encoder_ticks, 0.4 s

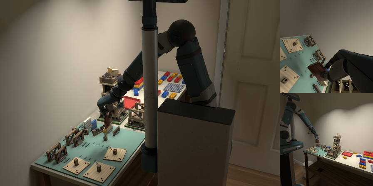R joints -82 12 127 0 -20, 122 486 214, 22 5 -97, -14 99 2, 0, tips 15 37 124, 16 56 126, 6 45 63. Torso joints 676. Base. Camera -914 -197 931, 81 39 -44, 42 -91 -3
1113,2190,3495,2051,1822,0,15,37,124,16,56,126,6,45,63,676,0,0,2048

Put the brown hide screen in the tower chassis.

1114,2190,3495,2051,1822,0,16,47,121,18,47,123,6,45,62,677,95,-3,2011
